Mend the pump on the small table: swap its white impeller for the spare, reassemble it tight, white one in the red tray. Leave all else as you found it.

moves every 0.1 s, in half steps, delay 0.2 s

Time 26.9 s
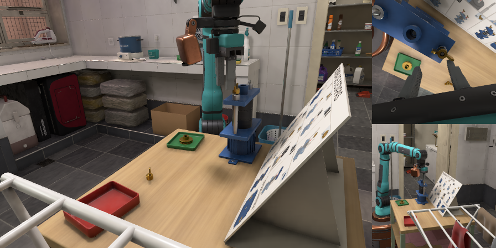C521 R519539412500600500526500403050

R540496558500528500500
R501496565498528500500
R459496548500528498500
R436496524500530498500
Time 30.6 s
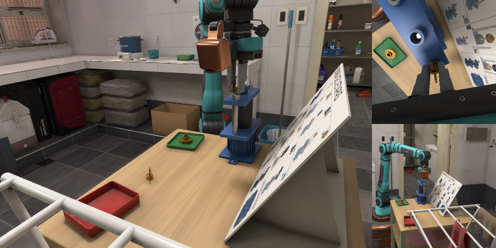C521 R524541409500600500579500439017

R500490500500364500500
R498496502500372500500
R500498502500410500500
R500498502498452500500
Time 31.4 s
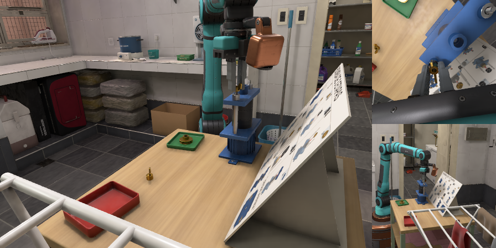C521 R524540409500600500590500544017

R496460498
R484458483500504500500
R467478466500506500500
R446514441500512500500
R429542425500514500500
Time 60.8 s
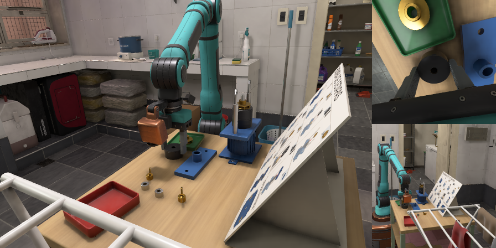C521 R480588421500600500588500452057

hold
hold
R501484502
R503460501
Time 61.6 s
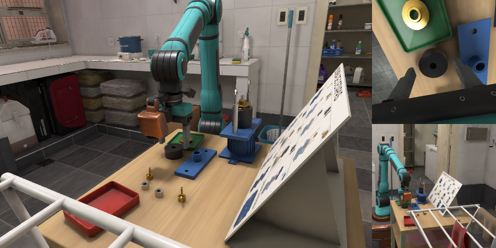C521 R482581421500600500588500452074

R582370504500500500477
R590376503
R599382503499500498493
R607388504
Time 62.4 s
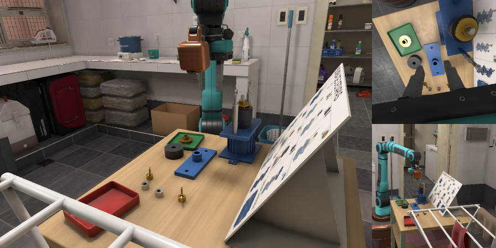C521 R511541422500600499588500452039

R586532503
R557576501
R530594502
R513586502
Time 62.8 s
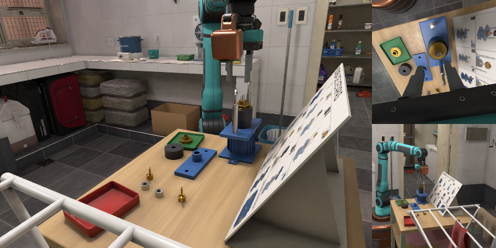C521 R529539422499600499588500452039

R502556504
R499526503
hold
hold
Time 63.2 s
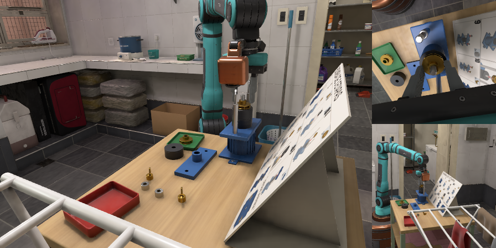C521 R532552422500600500588500452039

hold
hold
hold
R496498502
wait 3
R501496502500500500461
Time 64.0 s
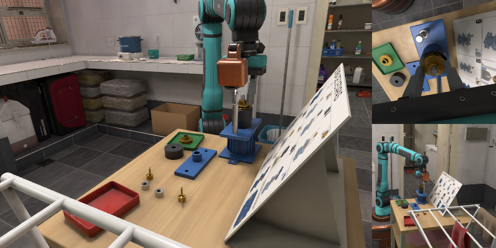C521 R532553422500600499588499452039

hold
hold
R499498503
R499494503
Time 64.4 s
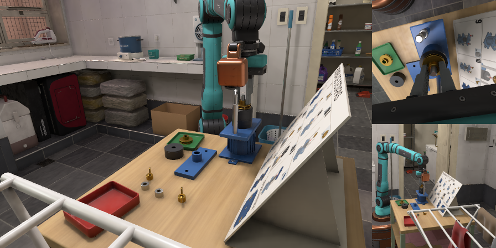C521 R532553422500600499588500452021

R499474503
R499448503
R499418503
R496402500
R486396492
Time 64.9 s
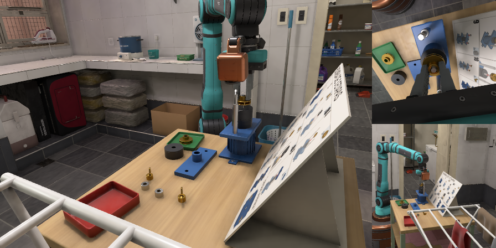C521 R532550422500600499588500452020

R468406479
R440440457
R417478440
R402522428
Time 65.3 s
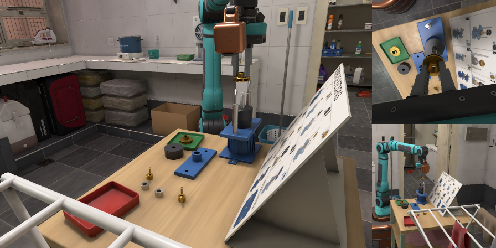C521 R529532420500600499588499452020

R397550424501500502500
R398572426
R402584428
R406592432
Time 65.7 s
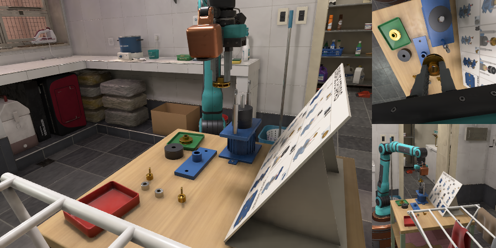C521 R515534409501600500588499452020

R410598435
R417606438
R420612441
R428616446
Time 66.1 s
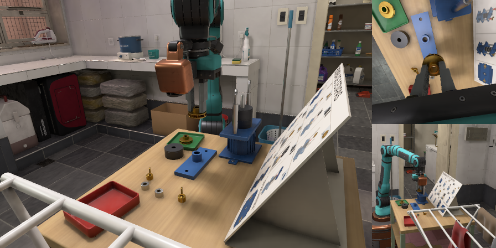C521 R496551396500600500588500452020

R433620452
R447622461
R460618472
R478596485
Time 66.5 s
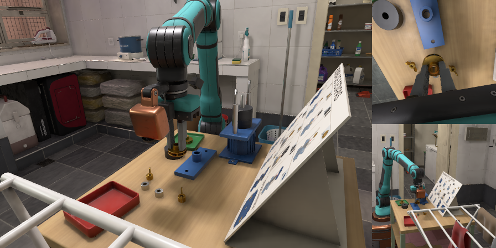C521 R484572386500600500588500452020

R490570494
R500538500
hold
hold
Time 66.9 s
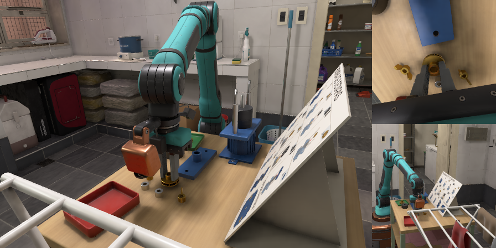C521 R480588383500600500588500452020

hold
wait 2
R501498502500500500517
hold
hold
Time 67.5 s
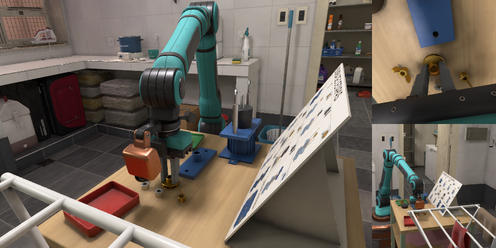C521 R480589383500600500588500452020

hold
R501494502
R501472502
R502442504
R509402509
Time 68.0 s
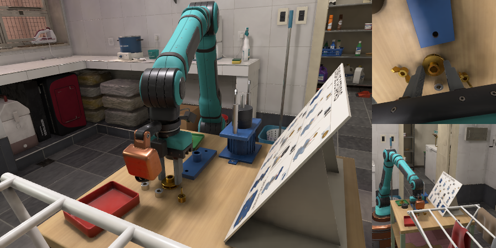C521 R480589383500600500588500452037

R518374516500500500510
R535358527
R549356540500502500518
R566366551
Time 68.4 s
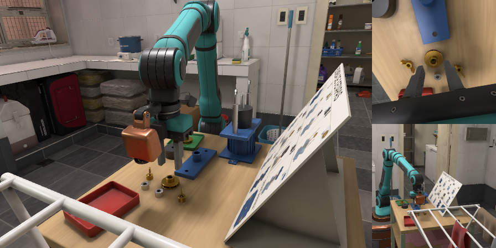C521 R481579384500600500588500452037

R579378562500500500513
R590392569
R599404576
R607420583
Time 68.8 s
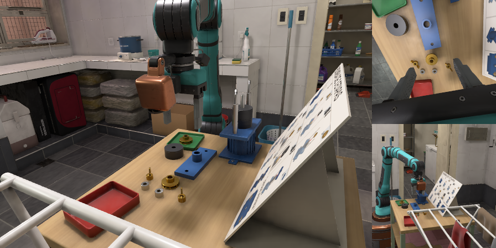C521 R491553391500600500588500452076

R614436588
R619460592
R619484592
R610522584
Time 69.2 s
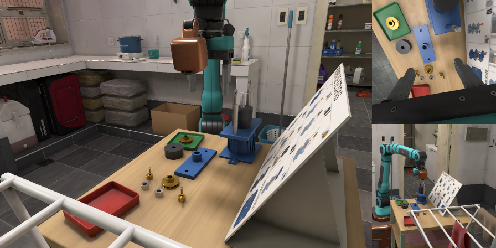C521 R509538405499600499588500452076

R592556573
R560592547
R532608526
R509602509
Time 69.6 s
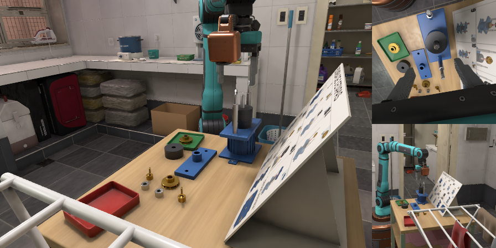C521 R528540419499600500588501452076

R502576504
R499542503
hold
hold
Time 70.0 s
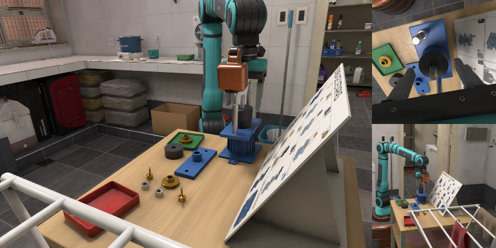C521 R532556422499600500588501452076

hold
R499498503500500500460
R499498503500500500460
R499498503500500500460
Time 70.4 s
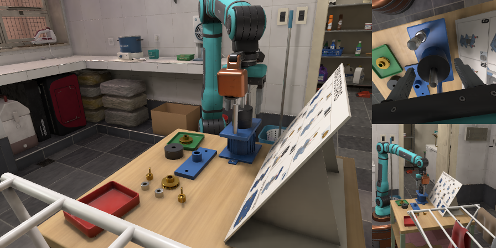C521 R532559422500600500588500452076

R499498503500500500460
R501492502500500500490
R501472502500500500490
R501444502499500498490
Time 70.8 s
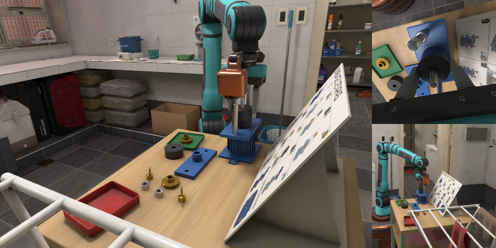C521 R532559422500600500588500452057

R499414503
R499394503
R498386501
R496386497
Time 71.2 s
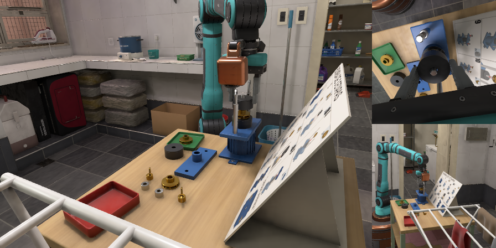C521 R532552422500600500588500452057

R481398478
R463418454
R440460419
R425500395
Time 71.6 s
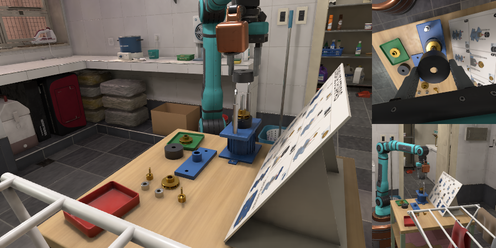C521 R531533422500600499588499452057

R417540386
R416568388
R424590398
R429606407
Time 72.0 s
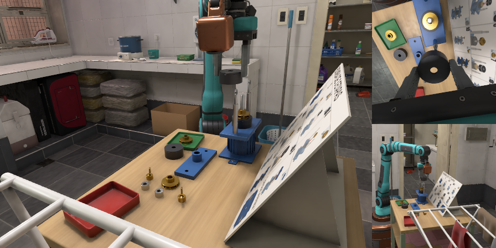C521 R518532403501600500588499452057

R440620419
R447632431
R459642445
R467648456
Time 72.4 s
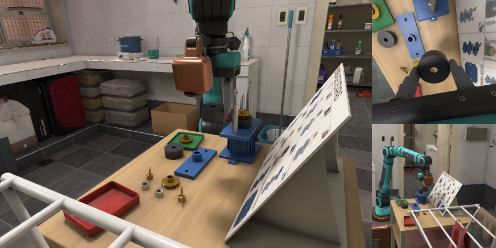C521 R506550387501600500588499452057

R477646470
R485636481
R493610492
R497578499
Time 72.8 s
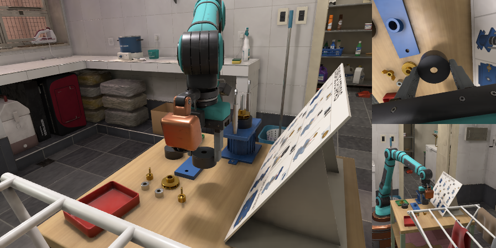C521 R501575380501600500588500452057

R501542502
hold
hold
hold
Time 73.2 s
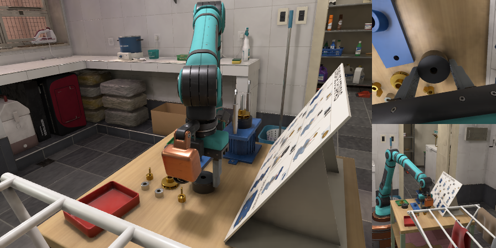C521 R500588379500600500588500452057

hold
R498498501500500500517
hold
hold
R501498502
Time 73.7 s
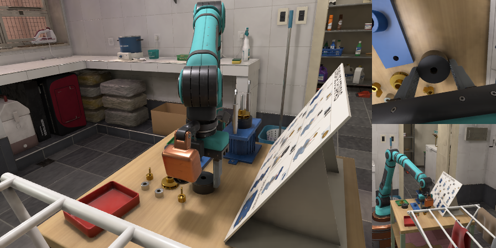C521 R500588379500600500588500452058

R501494502
R501474502
R501446502
R504408507
R508382514500500500492
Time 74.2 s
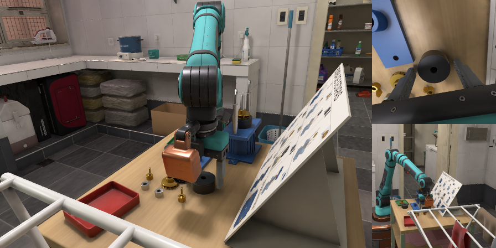C521 R500588379500600500588500452074

R515364524
R524360535500500500481
R534364550
R544372565500500500487
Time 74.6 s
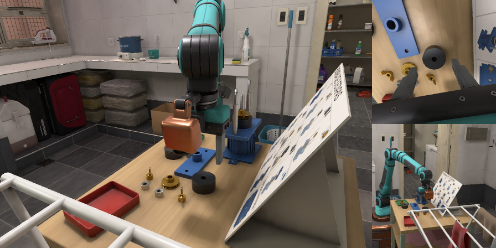C521 R501570380500600500588500452066

R554384578
R562396589
R570416599
R577434608
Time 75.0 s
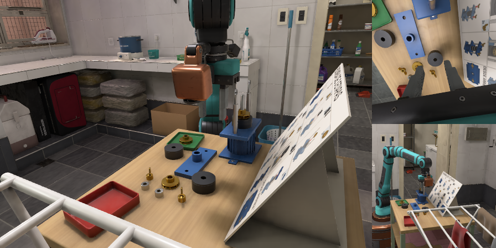C521 R508548390500600499588500452039

R580462613
R581492615
R570534599
R554570578
